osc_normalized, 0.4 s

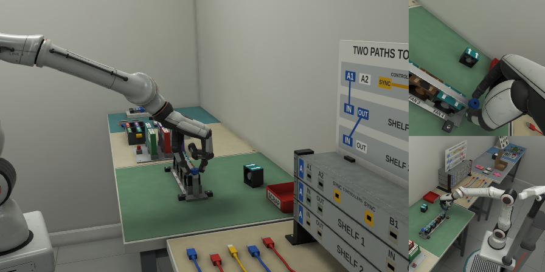R 619 -87 103, 4 -1 -100, 98 -21 4, 11, tips 21 43 177, 22 87 179, 9 62 106, -14 57 94, -30 56 84. Base. Camera 120 -1239 530, 41 88 -25, 90 -43 -4

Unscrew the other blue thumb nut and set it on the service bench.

[0.000, 0.000, 0.000, 0.000, 0.000, 0.000, 1.00, 0.000, 0.063, -0.019, 0.006, -0.050, -0.017, 0.001, 0.000, -0.042, 0.001, -0.001, -0.036, 0.005, 0.006, -0.034, 0.000, 0.000, 0.000]
